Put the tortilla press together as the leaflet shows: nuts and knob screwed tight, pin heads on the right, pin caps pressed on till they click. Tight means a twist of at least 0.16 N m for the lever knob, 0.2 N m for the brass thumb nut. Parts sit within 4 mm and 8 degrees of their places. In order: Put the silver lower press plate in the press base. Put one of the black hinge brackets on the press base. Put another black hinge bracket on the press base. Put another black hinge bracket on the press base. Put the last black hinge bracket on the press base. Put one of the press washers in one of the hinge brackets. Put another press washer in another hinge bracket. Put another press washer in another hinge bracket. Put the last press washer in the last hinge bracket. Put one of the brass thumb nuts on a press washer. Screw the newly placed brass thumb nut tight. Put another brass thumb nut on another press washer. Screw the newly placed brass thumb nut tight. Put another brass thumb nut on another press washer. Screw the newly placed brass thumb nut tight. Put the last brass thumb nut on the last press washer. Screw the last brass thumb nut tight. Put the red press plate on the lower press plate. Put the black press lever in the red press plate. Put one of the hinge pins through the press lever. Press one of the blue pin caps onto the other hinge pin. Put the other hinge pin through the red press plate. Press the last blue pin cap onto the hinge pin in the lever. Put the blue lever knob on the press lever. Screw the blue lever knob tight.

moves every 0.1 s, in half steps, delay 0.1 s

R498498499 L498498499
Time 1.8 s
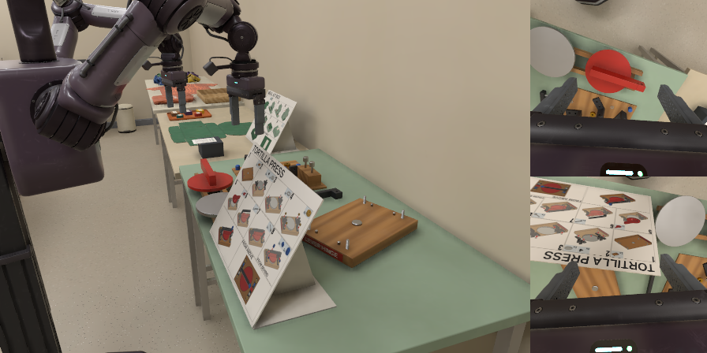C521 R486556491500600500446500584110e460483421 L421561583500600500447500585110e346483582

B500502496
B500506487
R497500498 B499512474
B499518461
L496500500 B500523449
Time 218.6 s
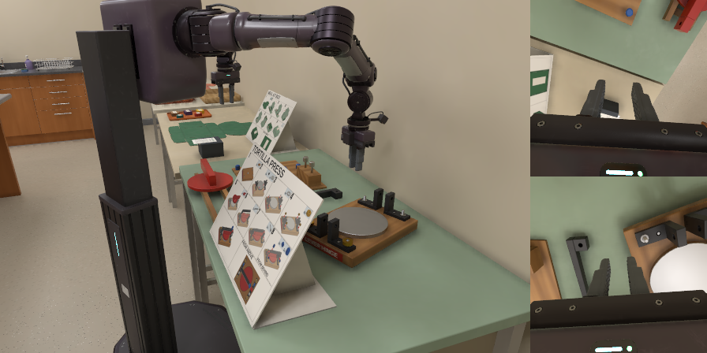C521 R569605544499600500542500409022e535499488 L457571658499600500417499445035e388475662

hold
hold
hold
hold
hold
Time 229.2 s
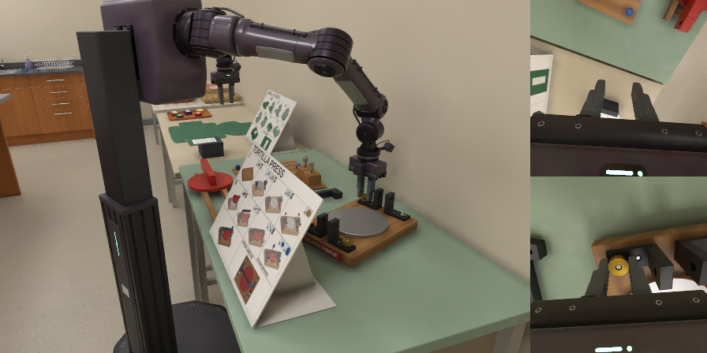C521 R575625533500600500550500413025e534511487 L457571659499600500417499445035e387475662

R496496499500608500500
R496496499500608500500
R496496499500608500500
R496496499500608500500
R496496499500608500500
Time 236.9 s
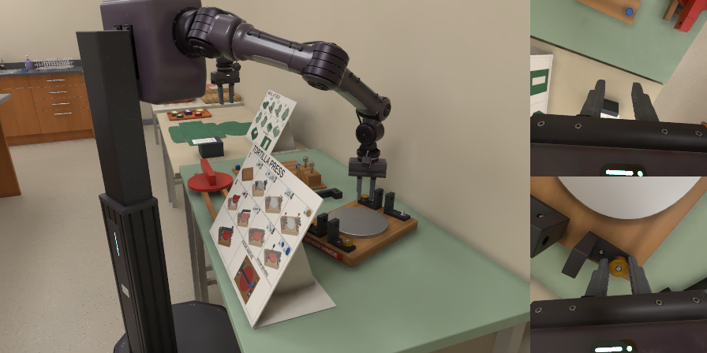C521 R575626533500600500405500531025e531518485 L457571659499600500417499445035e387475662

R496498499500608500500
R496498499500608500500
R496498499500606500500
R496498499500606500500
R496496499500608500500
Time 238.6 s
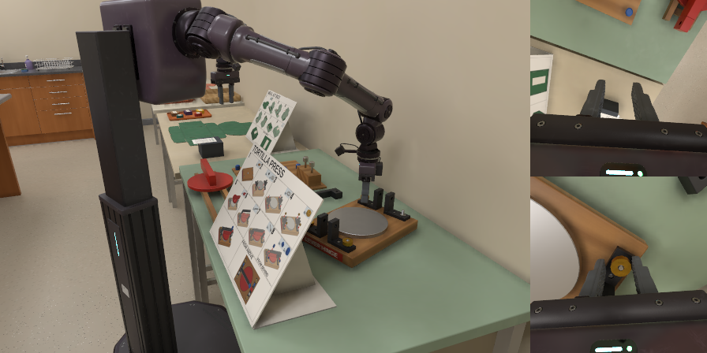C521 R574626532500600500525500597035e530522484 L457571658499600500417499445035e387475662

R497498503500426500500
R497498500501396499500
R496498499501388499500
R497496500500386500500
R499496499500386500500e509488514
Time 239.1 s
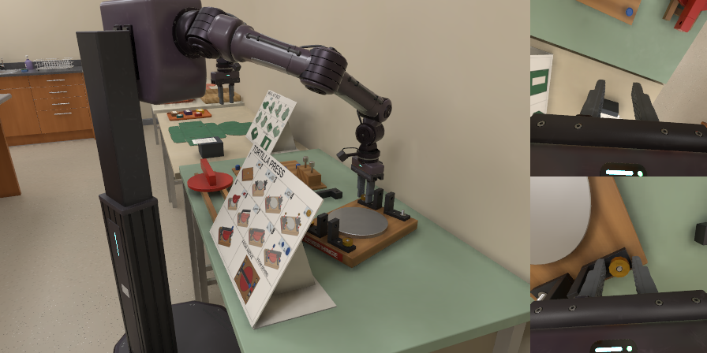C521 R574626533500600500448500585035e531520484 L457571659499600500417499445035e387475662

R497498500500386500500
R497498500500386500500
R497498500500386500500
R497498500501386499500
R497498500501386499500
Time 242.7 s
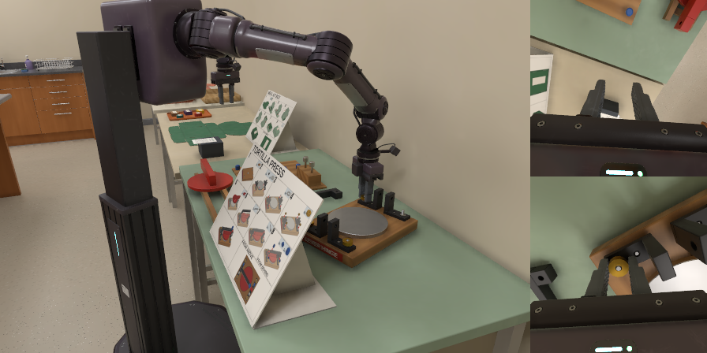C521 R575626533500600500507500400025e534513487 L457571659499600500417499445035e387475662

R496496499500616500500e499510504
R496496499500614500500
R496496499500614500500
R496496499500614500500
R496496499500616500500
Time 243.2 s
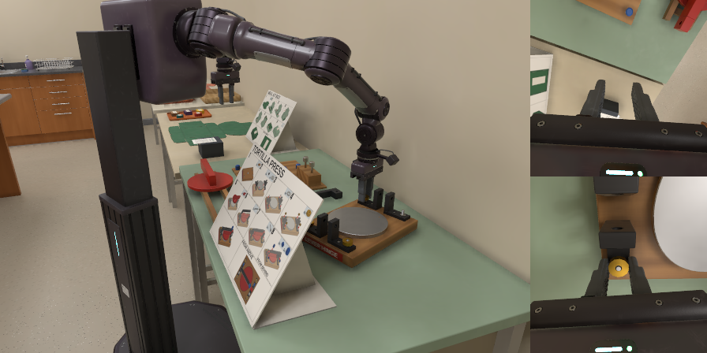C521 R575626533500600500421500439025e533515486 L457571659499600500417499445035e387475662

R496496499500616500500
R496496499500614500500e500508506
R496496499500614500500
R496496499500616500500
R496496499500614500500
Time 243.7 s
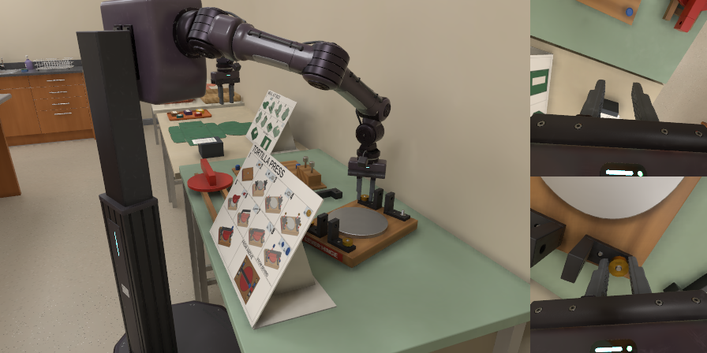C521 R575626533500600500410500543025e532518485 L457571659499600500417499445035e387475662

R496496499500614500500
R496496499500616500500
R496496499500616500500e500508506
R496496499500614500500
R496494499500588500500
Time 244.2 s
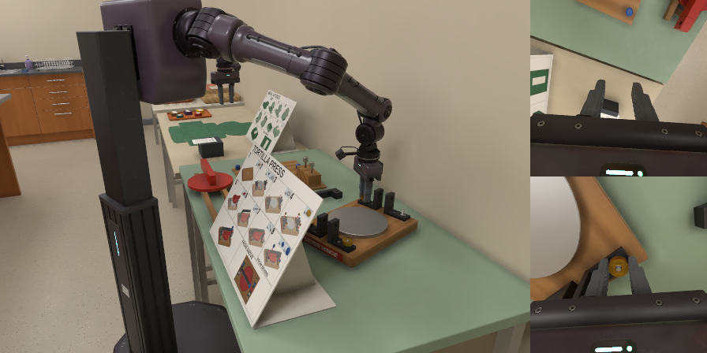C521 R575626533500600500508500600025e530521484 L457571659499600500417499445035e387475662

R496494499500542500500
hold
hold
R496494499500498500510
hold
hold
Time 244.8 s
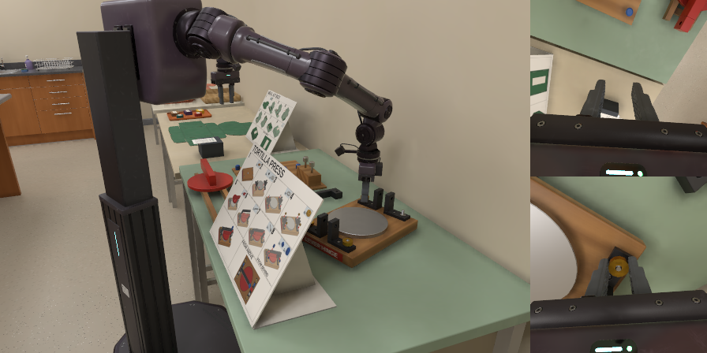C521 R575626533500600500526500597025e530522484 L457571659499600500417499445035e387475662

hold
R497496500
hold
R499498501500492500500
R499498501500452500500
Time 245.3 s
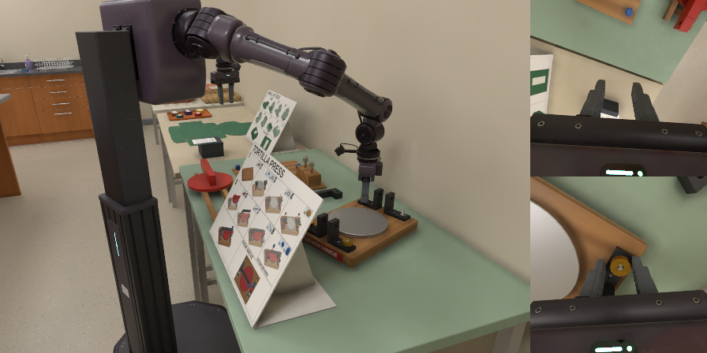C521 R575626532500600500524500597035e530522484 L457571659499600500417499445035e387475662

R497498500500410500500
R497498500500392500500
R497498500500388500500
R496496502501388499500
R496496499500388500500e508486510
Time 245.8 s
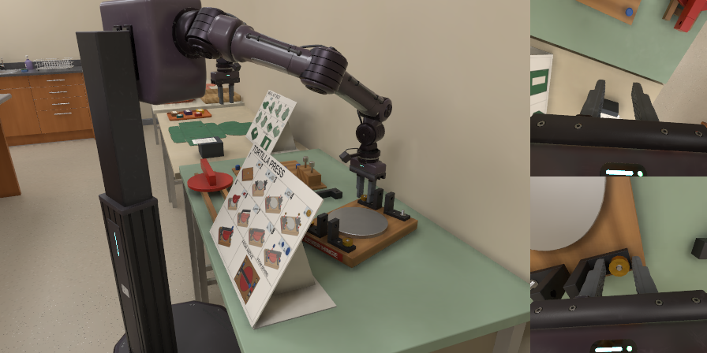C521 R575626532500600500441500581035e531520484 L457571659499600500417499445035e387475662

R499498499500388500500
R499498501500388500500
R496498499500388500500
R497496500501388499500
R497498500501388499500
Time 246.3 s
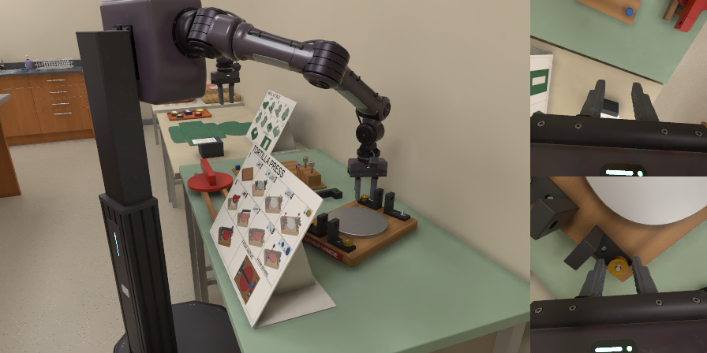C521 R575626533500600500403500477035e532517485 L457571659499600500417499445035e387475662

R497498500500388500500
R497498500500388500500e509488516
R497498500500388500500
R497496500501386499500
R497496500501388499500
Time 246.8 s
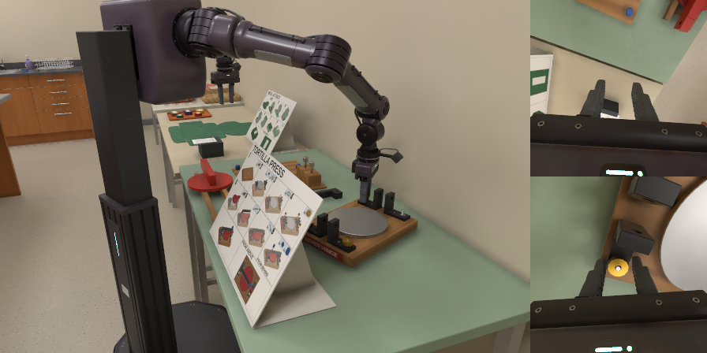C521 R575626533500600500474500403035e533513487 L457571659499600500417499445035e387475662

R499498499501388499500
R496498499500388500500
R497498500499388499500
R497498500500388500500e510486519
R497498500500388500500
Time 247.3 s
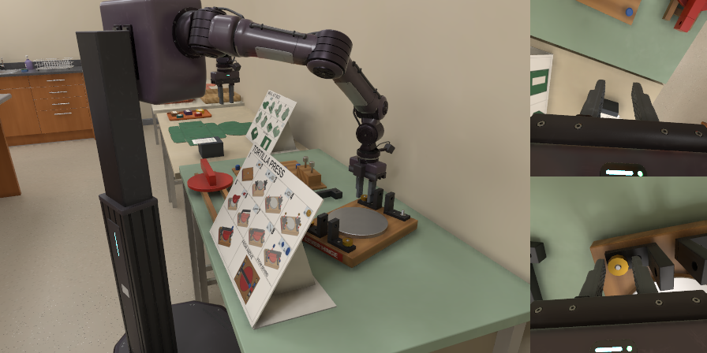C521 R574626532500600500572500431035e534510489 L457571659499600500417499445035e387475662

R497496500501396499465
R496496499500436500500
R499498499500478500500
R497498500
hold
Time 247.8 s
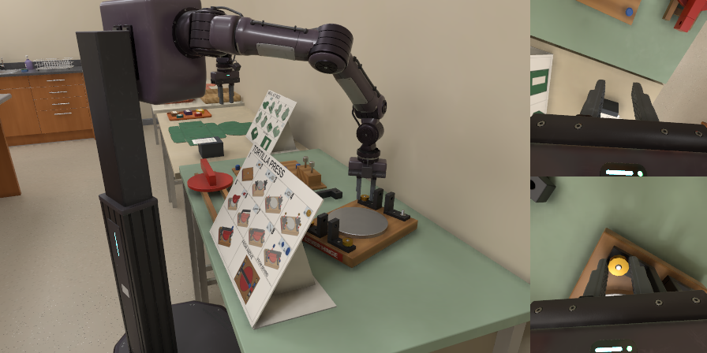C521 R575626532500600500597500474025e535509489 L457571659499600500417499445035e387475662

hold
R497498500500508500500
R497498500500546500500
R497498500500586500500
R497498500500604500500
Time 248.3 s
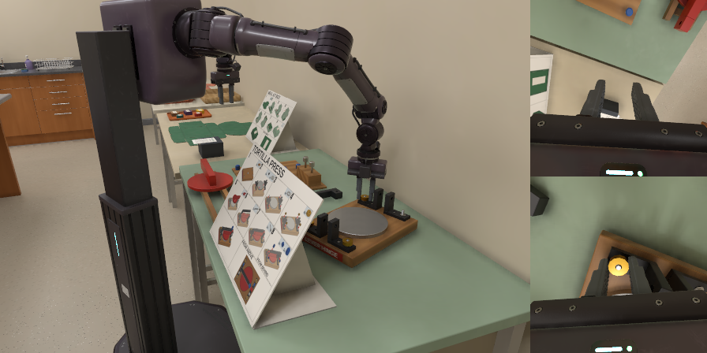C521 R575626532500600500583500444025e535510489 L457571659499600500417499445035e387475662

R497498500500608500500
R497498500500610500500
R497498500500608500500e499508501
R499498499500608500500
R499498499500608500500
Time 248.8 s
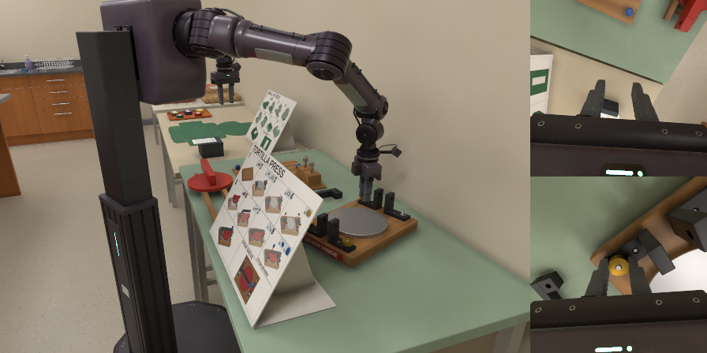C521 R575626533500600500494500400025e534513487 L457571659499600500417499445035e387476662

R499498499500608500500
R497498497500608500500
R497498497500608500500
R497496497499608501500
R497496497499610501500e500508508
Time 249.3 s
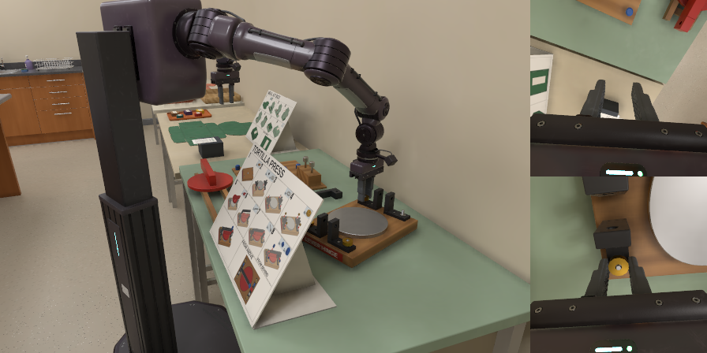C521 R575626533500600500417501445025e532516485 L457571659499600500417499445035e387475662

R497496497500608500500
R497496497500608500500
R497496497500608500500
R497496497499608501500
R496496499499608501500
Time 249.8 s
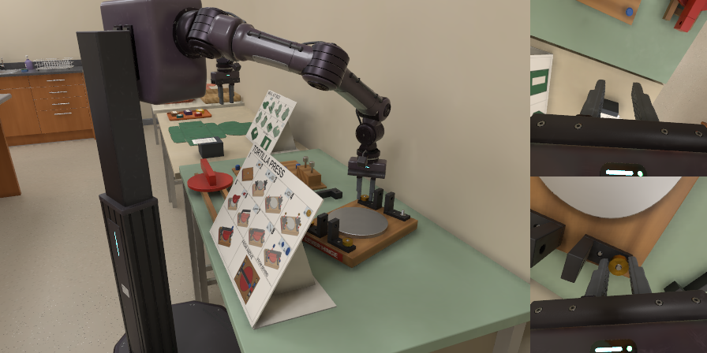C521 R575626533500600500410500543025e531518485 L457571659499600500417499445035e387475662

R496496499500610500500
R494496497500604500500e500508506
R497496500500564500500
R499496499500524500500
hold
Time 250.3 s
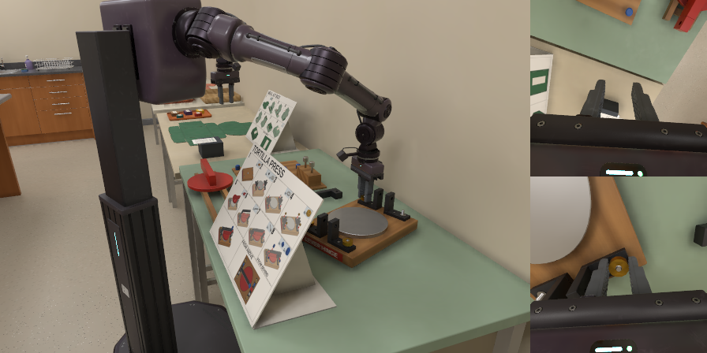C521 R574626533500600500468500595025e531520484 L456571659499600500417499445035e387475662

hold
R499498499500528500500
R499498499500558500500
R499498499499570499500
R499498499499572499500
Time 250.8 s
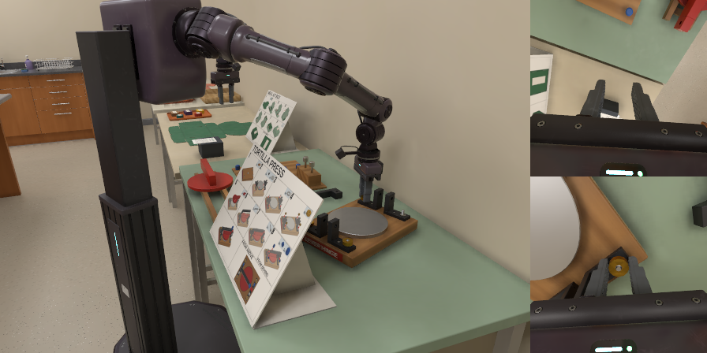C521 R575626533500600500502500600026e530522484 L456571659499600500417499445035e387475662

R497498497500570500500
R496498499500564500500
R497498497500542500500
hold
R497498497
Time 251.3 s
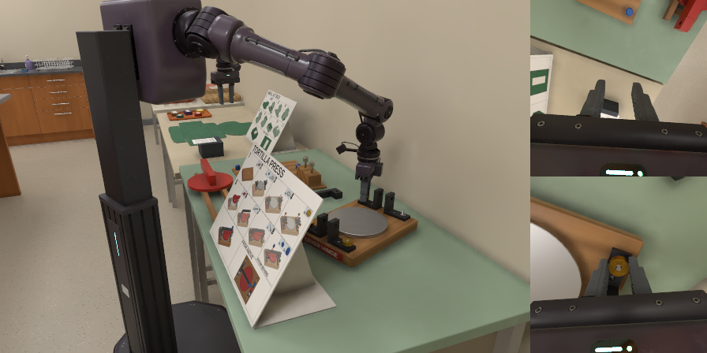C521 R575626533500600500544500590026e529523484 L457571659499600500417499445035e387475662

hold
R497498497499502499510
R497498497499502499509
hold
R497498497500500500500
hold
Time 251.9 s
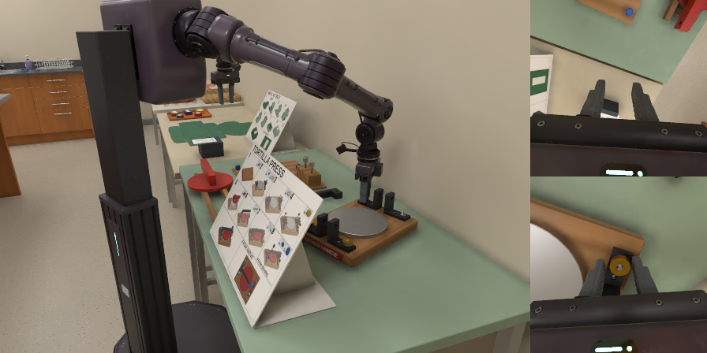C521 R575626532500600500545500590035e529523483 L457571659499600500417499445035e387475662

hold
hold
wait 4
R496496502
R495496503
hold
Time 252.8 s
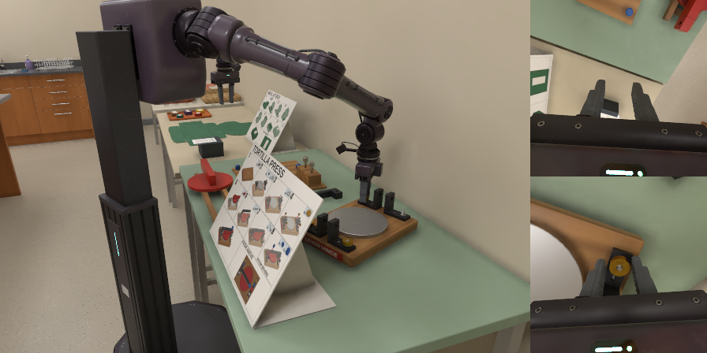C521 R574626533500600500544500590035e529523484 L457571659499600500417499445035e387475662

hold
hold
R497478500
R497460500
R497452500
R496456499e504482496
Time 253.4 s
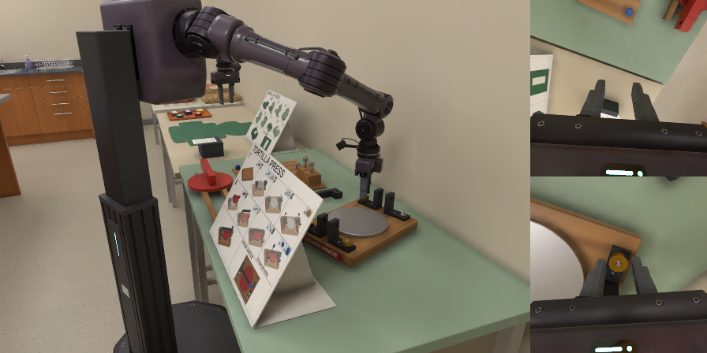C521 R574621533500600500544500590035e529520481 L457571659499600500417499445035e387475662

R496472499e504484498
hold
hold
hold
hold
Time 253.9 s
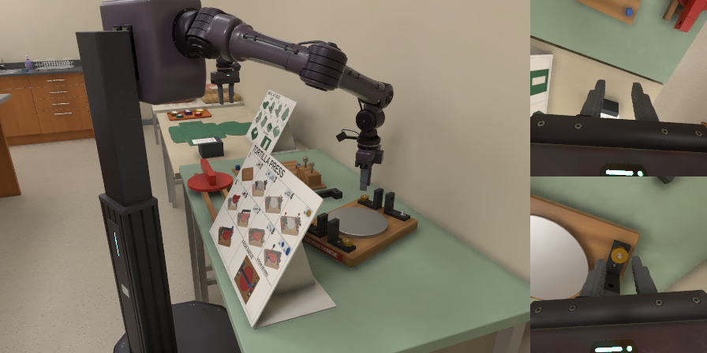C521 R574616533500600500544500590035e530518480 L457571659499600500417499445035e387475662

R496496502
R494498519501494499500
R488502559504476493500
R475504612506454487500e517512547
R456500662509432481500e524508570
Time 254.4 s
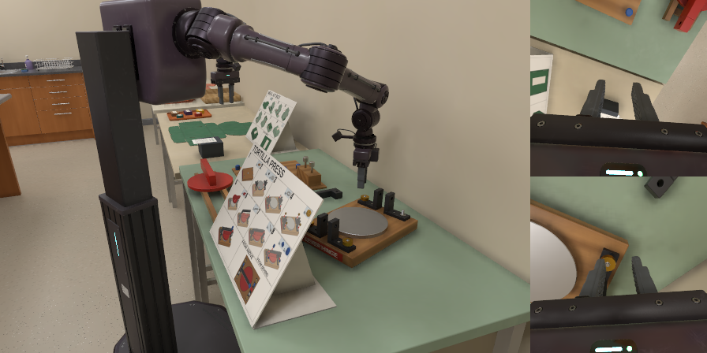C521 R571617545504600503527496596035e531520485 L457571658499600500417499445035e387475662

R437488699513416474500e525506586
R417474713512406468500e522500595
R396460705514404464500e520488604
R387452680512408463500e515474603
R392452642511420464500e509470589
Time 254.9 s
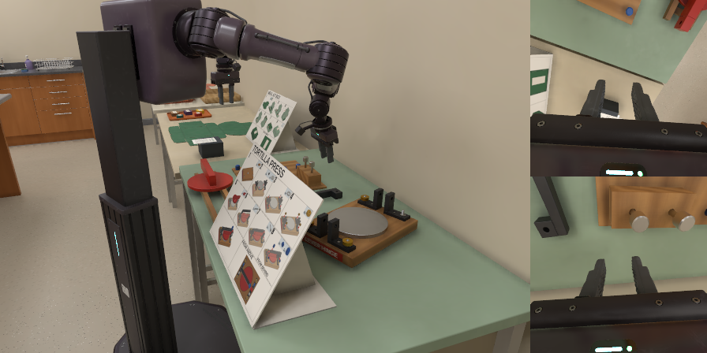C521 R547609600521594527442490581035e537517511 L456571659499600500417499445035e387475662

R406460601508436470500e504472571
R434472562506456478500e500478551
R466484529502476489500
hold
hold
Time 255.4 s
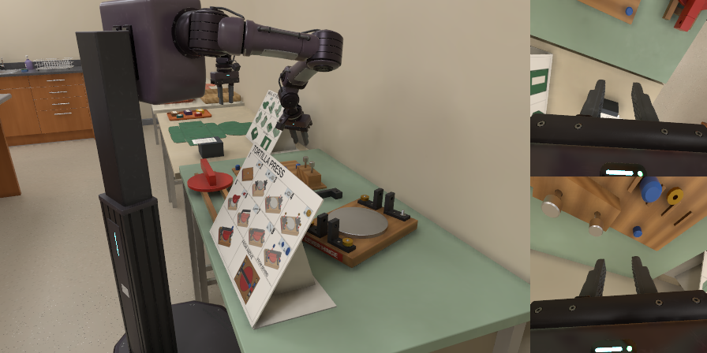C521 R532603616525589539416500555035e537512522 L456571659499600500417499445035e387475662

R500500497
hold
R494502500499498499503
R485510505496494499500
R474518511490486499500
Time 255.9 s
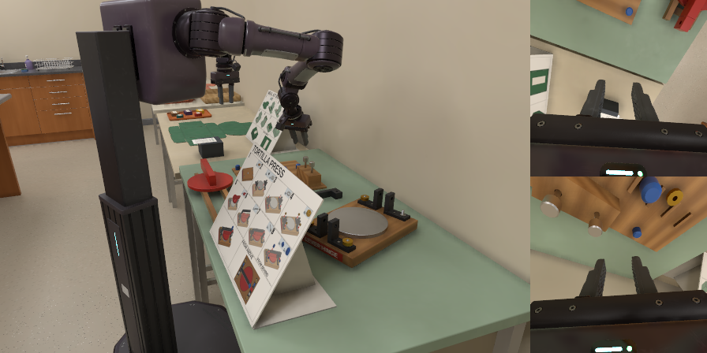C521 R531604616525589538416501554035e537512522 L456571659499600500417499445035e387475662

R464526516479472500500
R458532516470458500500
R454534518467450500500
R453534520468448503500e465498590
R451534518468446506500
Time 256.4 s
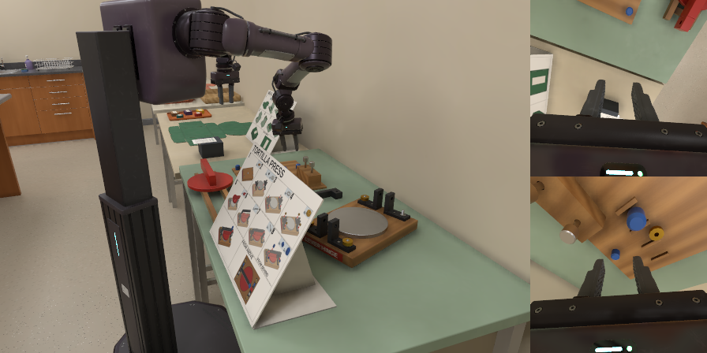C521 R520613621514596523403510520038e532514537 L456571659499600500417499445035e387475662

R453532517469446507500
R454532515472450510500
R460528515479458511500
R467522513488472508500
R478514510495486503500
